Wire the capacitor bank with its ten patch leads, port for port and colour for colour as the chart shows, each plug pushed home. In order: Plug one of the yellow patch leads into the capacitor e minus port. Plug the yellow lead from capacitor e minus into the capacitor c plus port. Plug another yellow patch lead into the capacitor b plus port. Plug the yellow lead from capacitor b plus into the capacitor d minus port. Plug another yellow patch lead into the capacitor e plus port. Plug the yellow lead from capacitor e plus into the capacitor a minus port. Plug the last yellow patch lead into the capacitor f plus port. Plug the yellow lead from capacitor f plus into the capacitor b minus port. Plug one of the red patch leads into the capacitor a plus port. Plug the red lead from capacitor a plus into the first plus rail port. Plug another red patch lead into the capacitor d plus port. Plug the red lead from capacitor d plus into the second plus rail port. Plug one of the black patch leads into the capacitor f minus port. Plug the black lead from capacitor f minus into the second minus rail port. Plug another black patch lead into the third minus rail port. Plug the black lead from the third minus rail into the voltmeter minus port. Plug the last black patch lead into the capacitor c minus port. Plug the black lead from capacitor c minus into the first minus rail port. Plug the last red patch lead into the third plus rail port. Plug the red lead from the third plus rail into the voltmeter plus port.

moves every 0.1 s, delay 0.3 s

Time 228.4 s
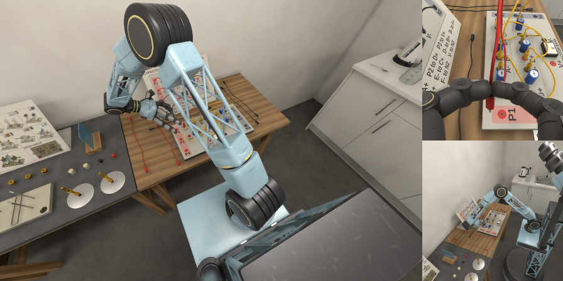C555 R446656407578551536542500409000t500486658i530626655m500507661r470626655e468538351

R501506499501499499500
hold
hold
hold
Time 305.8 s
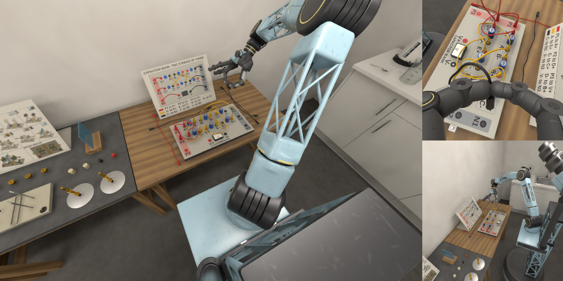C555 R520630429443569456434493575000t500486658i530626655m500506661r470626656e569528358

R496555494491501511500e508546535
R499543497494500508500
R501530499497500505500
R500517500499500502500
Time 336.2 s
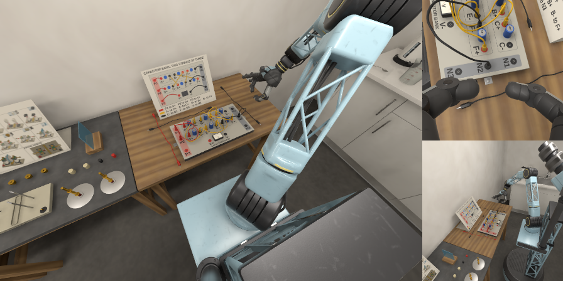C555 R561643428447585496483493598033t500471658i530625657m500527660r470625657e573518342

R520550493499517477500
R513548495498514478500e481506519
R508543497497511480500e484509522
R503533499498508483500e480509523
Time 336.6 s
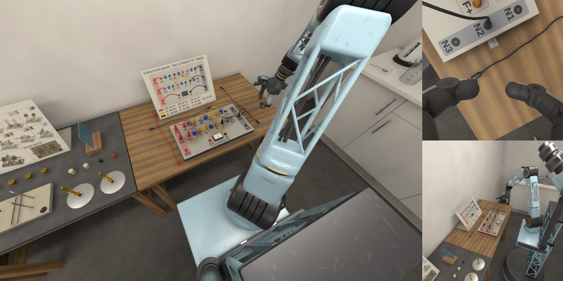C555 R573656425476597508509494599033t500471658i530625657m500527660r470625657e563512337

R500523500498505487500
R499512500499503492500
hold
R501502499
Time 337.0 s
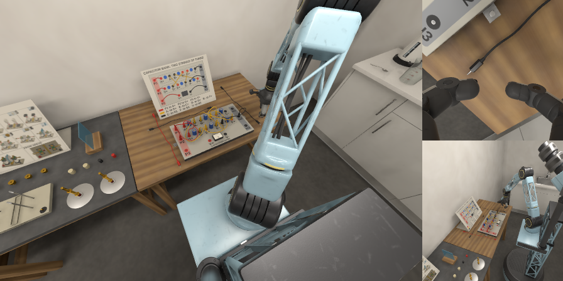C556 R577672424501600506523493597033t500471658i530625657m500527660r470625657e557515345

hold
hold
hold
R498507501499504499500t500503499m500497500
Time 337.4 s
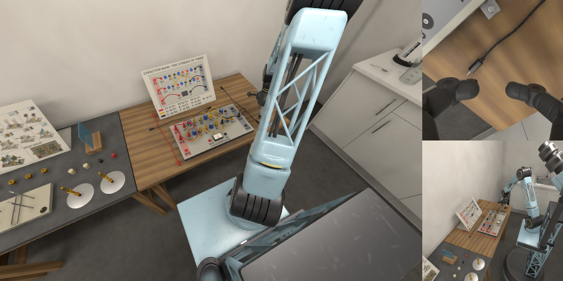C555 R577674423506600506524493597033t500471658i530625657m500527660r470625657e552516348

R495514503499508498500t500502499m500498499
R492523505498512496500t500507497i500495504m500490496r500497502
R492528505498514495500t500502500i500500499m500498500r500500499
R493530504499511496500t500503499i500499501m500495499r500500499
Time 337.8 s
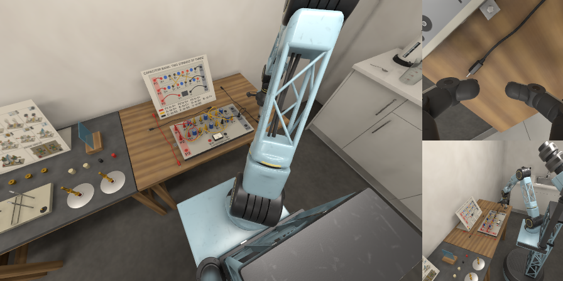C555 R577676424507600505528494596030t500472658i530625657m500526660r470625657e551516350

R496528502500506498500t500507497i500495504m500489496r500495504
R499520500t500500501i500502499m500502502r500502499
R500514500r500502499
hold
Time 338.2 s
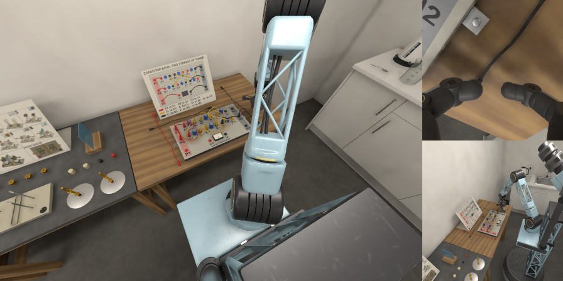C556 R574687425513599501543494590021t500476657i530623658m500520658r470623658e544523360

Rt500495504m500503501
R502504499t500494505
hold
Rt500495504
